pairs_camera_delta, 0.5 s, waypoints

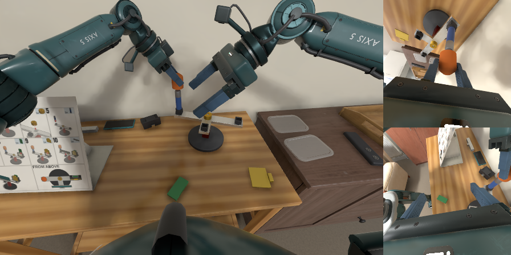R 13 -73 346, -74 53 41, -9 -69 72, 108. L -46 -165 507, 55 49 68, -26 -67 69, 40. Base. Head -6 43. Camera 488, 0 -73 -68

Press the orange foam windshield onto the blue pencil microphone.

R: position x=+0 y=+0 z=+0 | L: position x=+0 y=+7 z=+5 rotation rx=+0.7 ry=-0.3 rz=+0.3 grip=-10 | base forward=+0 left=+0 turn_left=+0.0 | head pan=+0.1 tilt=+0.0
